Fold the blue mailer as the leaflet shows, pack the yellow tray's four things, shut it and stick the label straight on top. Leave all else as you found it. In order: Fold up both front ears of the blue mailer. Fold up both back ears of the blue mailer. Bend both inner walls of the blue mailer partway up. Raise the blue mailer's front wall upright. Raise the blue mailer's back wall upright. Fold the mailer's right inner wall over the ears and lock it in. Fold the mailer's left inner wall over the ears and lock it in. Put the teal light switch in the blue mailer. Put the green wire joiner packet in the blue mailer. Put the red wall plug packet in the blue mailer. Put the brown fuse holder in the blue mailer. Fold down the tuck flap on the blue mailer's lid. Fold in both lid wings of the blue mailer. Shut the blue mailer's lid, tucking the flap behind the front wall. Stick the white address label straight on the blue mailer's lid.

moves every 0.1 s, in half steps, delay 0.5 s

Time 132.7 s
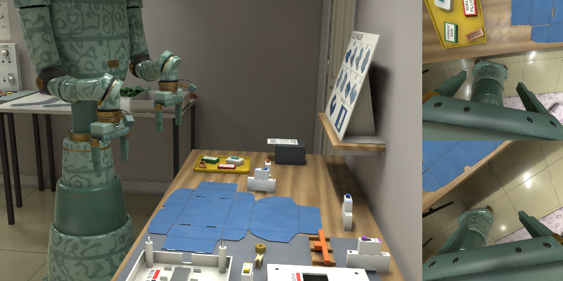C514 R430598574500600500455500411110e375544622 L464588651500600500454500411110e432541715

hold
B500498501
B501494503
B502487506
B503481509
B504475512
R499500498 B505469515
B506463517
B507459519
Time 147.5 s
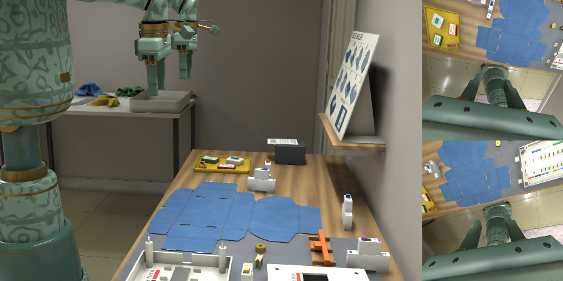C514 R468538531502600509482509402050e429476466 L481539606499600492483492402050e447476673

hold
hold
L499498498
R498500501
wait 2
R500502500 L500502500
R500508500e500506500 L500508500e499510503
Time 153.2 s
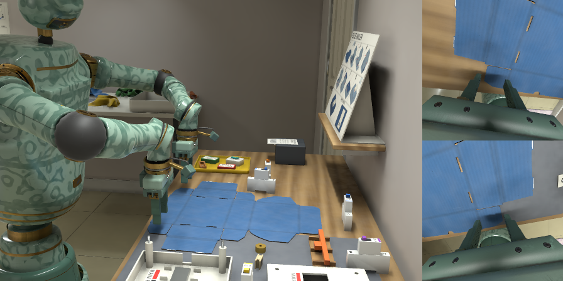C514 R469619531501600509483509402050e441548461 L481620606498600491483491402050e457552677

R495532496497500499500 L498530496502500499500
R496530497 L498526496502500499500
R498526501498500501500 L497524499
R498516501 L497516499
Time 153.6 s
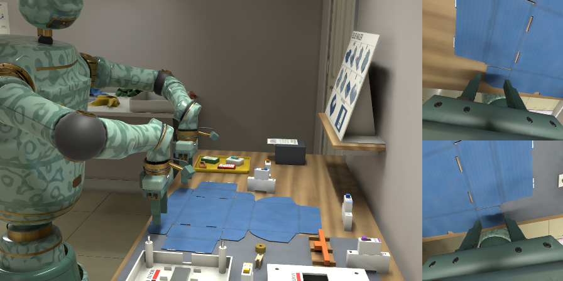C514 R468620531501600509483509402050e441548461 L481621606499600492483492402050e457552676

hold
R498508501
hold
hold
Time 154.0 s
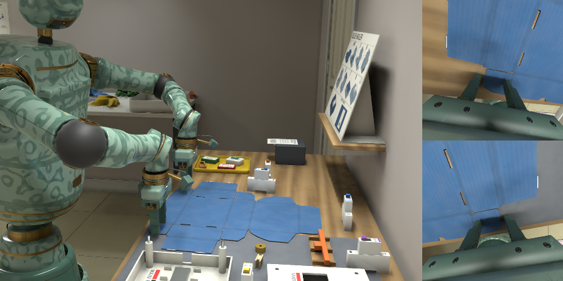C514 R468627531502600507483507402050e441552462 L481627605499600493483493402050e457555674

R501506511 L497506490498500501500
R502504520 L495504482
R502502520 L497502481
R501500511 L498500488
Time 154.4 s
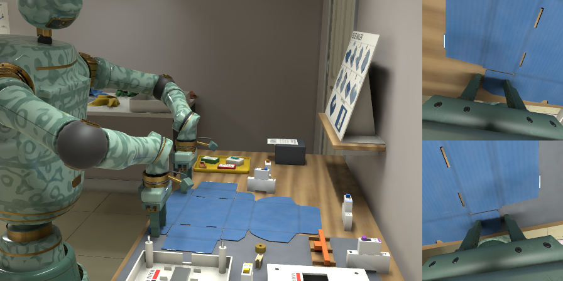C514 R468628531501600505483505402050e441553463 L481628605500600494482494402050e457556674

R501492506 L498492492
R502484508 L498484492
R501472511 L497472490
R500466513506500499494 L494466485496500500494
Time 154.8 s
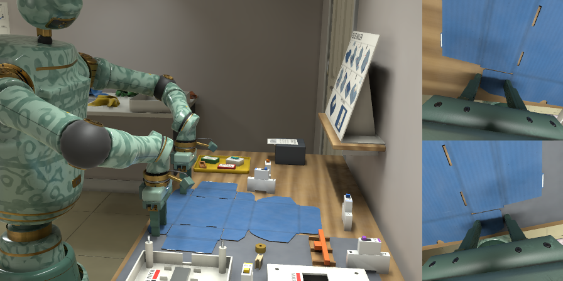C514 R468628532501600505483505402051e442553465 L481628603499600495482495402051e458556673

R502462520508500498500 L496464480492500502500
R503462526512500498485 L494464472489500504485
R504466532515500499500 L492468468486502503500
R505480543517500498486 L490480457482502505486
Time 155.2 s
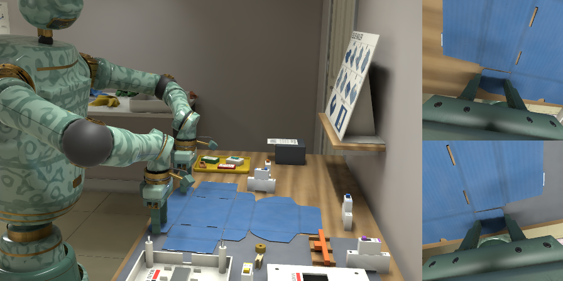C514 R468626533501600505483505402051e443552465 L481626603499600495483495402051e459555672

R506488545517500498500 L489490456481500503500
R507504546518500499495 L490504453481500503495
R508514548520500498500 L489516451480500504500
R507526551523500496500 L488528449478500505500
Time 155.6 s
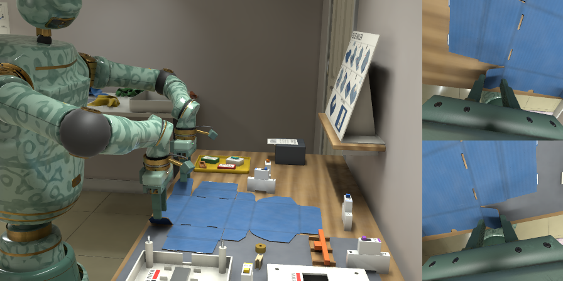C514 R468617535502600508483509402034e443547464 L480617601499600492483492402034e459551673

R506540545521500497500 L490540457478500505500
R506552536518500499500 L493552465482500505500
R507542533516500496500 L494540469485500501500
R502536524511500496500 L494534476489500501500
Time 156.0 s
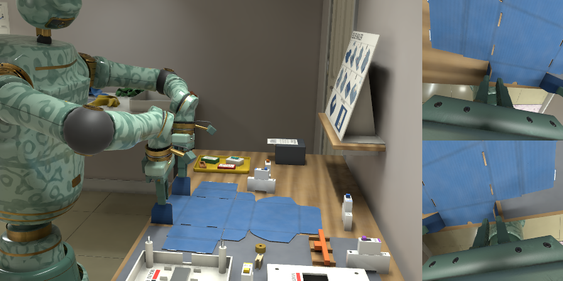C514 R470613544504598519483519403015e444546466 L479612591498598481483481403016e460550671

R500526513 L495526487494500501500
R501516506 L499516494
R501508502502500499500 L499508498
hold
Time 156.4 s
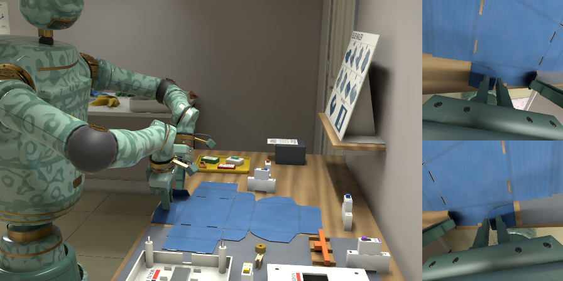C514 R472621553505594533484533407016e444556468 L477620582494594467484467407016e460559669

hold
R498484492490500503510 L499484507508500498510
R495464482480500504514 L501466518519500497514
R492460468472500504500 L505460534528500496500
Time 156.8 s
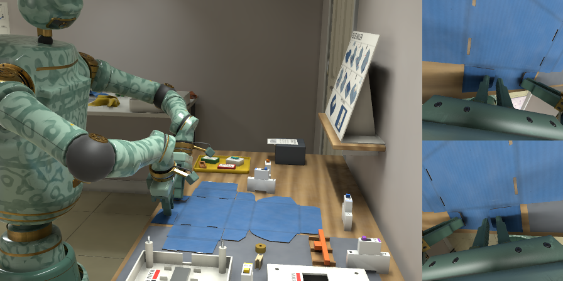C514 R472625556506593536484537408016e443561469 L477625580494593464484463408017e459563668

R489468454466500505490 L507466546534500495490
R489482447465500507500 L510482552536500494500
R493496449469500506500 L510498552531500494500
R494502469481500503500 L507502533519500497500
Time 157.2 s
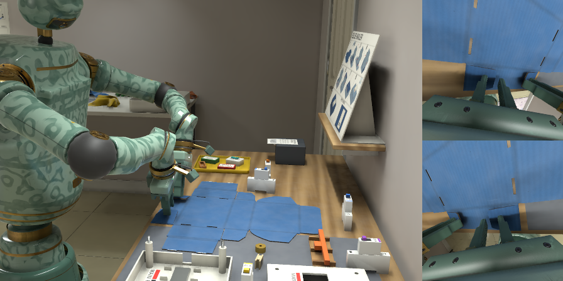C514 R472623554505595532484532407030e444559469 L477622581495595468484467407030e459562668

R497500490 L501500511
hold
R500500500500500500480 L500500500500500500480
hold
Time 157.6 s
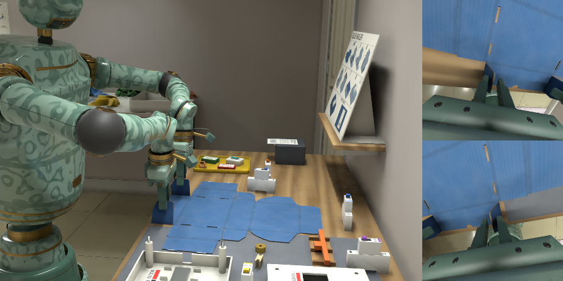C514 R470617544502600509483509402020e448548471 L479617591499600491483491402020e463552666

L497500499
R499500503500500500500
hold
L498500496
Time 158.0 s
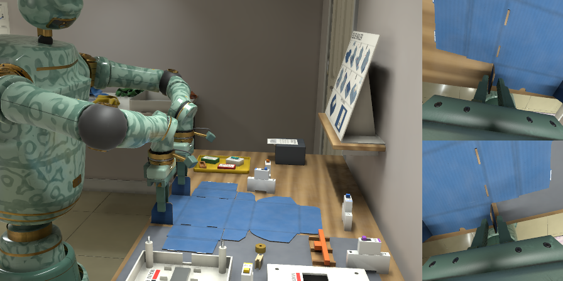C514 R469618542501600504483504402020e449546472 L479617594500600496483496402020e464550665

hold
hold
R492500490503496501500 L483500486498496501500
R487500480503492501500 L470500475498492501500
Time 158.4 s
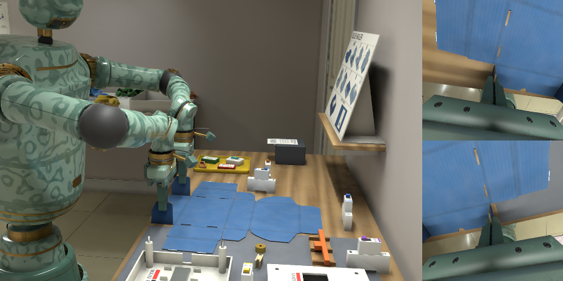C514 R469618541501600502483502402002e449546473 L479617594500600498483498402002e464550665

R481498474502492499500 L463498470498492501500
R483498477502492499500 L466498471496492502500
R491498487 L479498482
hold
hold
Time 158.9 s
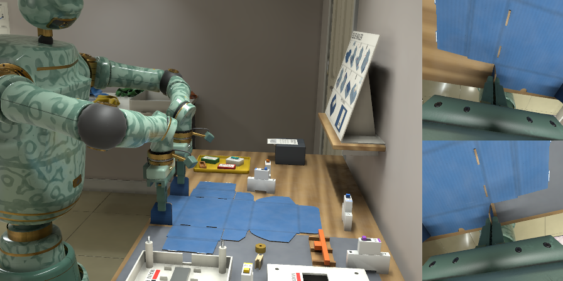C514 R469618540500600502485502401002e449546472 L477617593500600498485498401002e464550664

L496500497
R499498503502500499518 L496500497498500501518
L496496497
R499492503 L497490499
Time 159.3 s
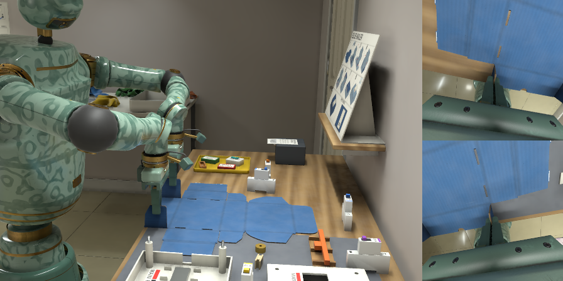C514 R466618535500600502490502401002e445545467 L472617589500600498489498401002e466550661

R500470500504500500500 L498470501496500500500
R503450496506500499530 L503450501494500501530
R522446490506500499500 L524446503494500501500
R548450483509500500500 L551452506494500501500
R572466477509500500500 L575466509491500500500
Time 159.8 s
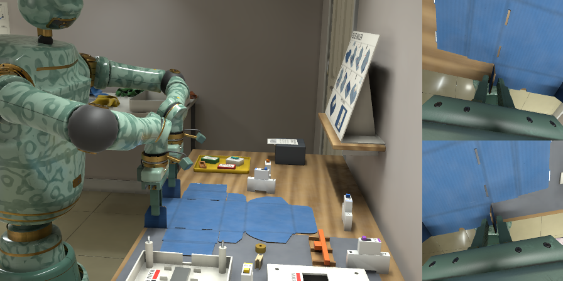C514 R466618536500600503490503401020e445545467 L472617588500600497489497401020e466550661

R588482473509500500500 L592482509491500500500
R593496470 L597496511494500501500
R589506467502500499500 L595506512
R588516466499500498500 L594516515502500499500
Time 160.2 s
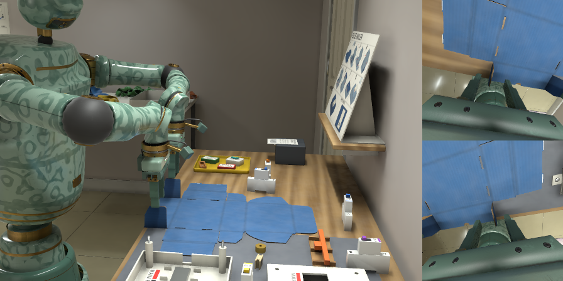C514 R468609535501600506490506401050e444540464 L474608589500600494489494401050e466545663

R587528466495500498500 L593528516505500497500
R580538468493500499500 L586538515507500496500
R567546473 L573544513
R539552483 L542550507
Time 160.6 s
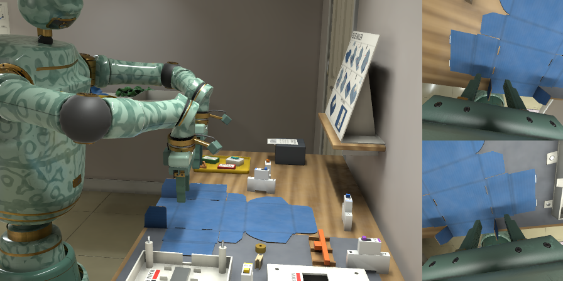C514 R486604529501599513490513401050e444540464 L493604591498599488489488401050e466544664

R513552495 L514552504
R502532499 L500534500
R500510500 L497512499502500499500
hold
